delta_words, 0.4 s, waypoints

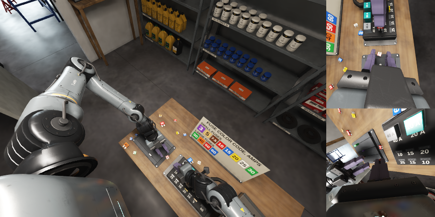R 72 773 76, -42 80 44, 34 58 -74, 4. L 4 782 149, 46 75 -48, -82 16 -55, 31. Base. Camera 893, 0 88 48, 100 0 0

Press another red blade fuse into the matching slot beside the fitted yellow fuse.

R right 62 down 9 near 68 tipnear 25 cw 34 close 4 L right 6 down 13 near 3 tipaway 24 cw 33 tipright 11 B500500500
